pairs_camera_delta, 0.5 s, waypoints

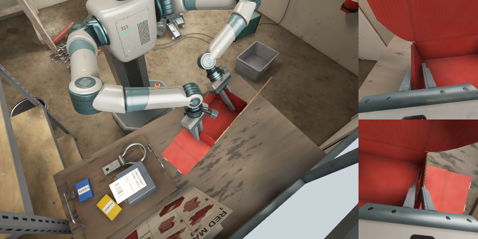R 87 74 880, 17 62 77, -62 67 -41, 16. L 272 -69 956, 57 76 31, -64 65 -40, 25. Base. Camera 811, 0 -51 -86

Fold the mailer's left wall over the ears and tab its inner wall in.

R: position x=+2 y=-6 z=-10 rotation rx=+8.4 ry=-6.7 rz=+7.7 grip=-4 | L: position x=+6 y=+11 z=+14 rotation rx=-1.5 ry=+1.4 rz=-2.0 grip=-11 | base forward=+0 left=+0 turn_left=+0.0
